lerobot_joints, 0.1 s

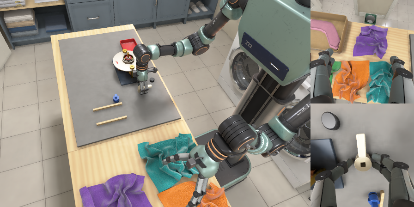R joints 7 20 93 21 -99 -83, 453 -354 35, 0 0 -100, 11 99 0, 44, tips 0 -31 145, 12 30 147, -12 31 147. L joints 24 0 113 0 -102 90, 603 238 279, 58 0 -82, 0 -100 0, 126, tips 0 75 145, 12 -74 147, -12 -74 147. Torso joints 792. Base. Camera 810 391 933, -33 -53 -78, -89 44 7
{"right_j1.pos": 6.6, "right_j2.pos": 20.3, "right_j3.pos": 93.1, "right_j4.pos": 20.5, "right_j5.pos": -99.4, "right_j6.pos": -82.7, "right_grip.pos": 35, "right_thumb_x.pos": 0.0, "right_thumb_y.pos": -30.9, "right_thumb_z.pos": 145.1, "right_index_x.pos": 11.5, "right_index_y.pos": 30.3, "right_index_z.pos": 146.7, "right_middle_x.pos": -11.5, "right_middle_y.pos": 30.7, "right_middle_z.pos": 146.9, "left_j1.pos": 24.0, "left_j2.pos": 0.3, "left_j3.pos": 113.1, "left_j4.pos": 0.2, "left_j5.pos": -101.6, "left_j6.pos": 90.1, "left_grip.pos": 100, "left_thumb_x.pos": 0.0, "left_thumb_y.pos": 75.1, "left_thumb_z.pos": 145.4, "left_index_x.pos": 11.5, "left_index_y.pos": -74.1, "left_index_z.pos": 146.5, "left_middle_x.pos": -11.5, "left_middle_y.pos": -74.1, "left_middle_z.pos": 146.5, "t1.pos": 791.6, "forward.pos": 0.0, "left.pos": 0.0, "turn_left.pos": 0.0}

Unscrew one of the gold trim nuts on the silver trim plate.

{"right_j1.pos": 6.7, "right_j2.pos": 20.7, "right_j3.pos": 94.3, "right_j4.pos": 21.0, "right_j5.pos": -100.6, "right_j6.pos": -82.2, "right_grip.pos": 40, "right_thumb_x.pos": 0.0, "right_thumb_y.pos": -33.6, "right_thumb_z.pos": 145.1, "right_index_x.pos": 11.5, "right_index_y.pos": 32.9, "right_index_z.pos": 146.6, "right_middle_x.pos": -11.5, "right_middle_y.pos": 32.7, "right_middle_z.pos": 146.8, "left_j1.pos": 24.0, "left_j2.pos": 0.3, "left_j3.pos": 113.1, "left_j4.pos": 0.2, "left_j5.pos": -101.6, "left_j6.pos": 90.1, "left_grip.pos": 100, "left_thumb_x.pos": 0.0, "left_thumb_y.pos": 75.2, "left_thumb_z.pos": 145.4, "left_index_x.pos": 11.5, "left_index_y.pos": -74.1, "left_index_z.pos": 146.5, "left_middle_x.pos": -11.5, "left_middle_y.pos": -74.1, "left_middle_z.pos": 146.5, "t1.pos": 791.7, "forward.pos": 0.1, "left.pos": 0.0, "turn_left.pos": 0.0}
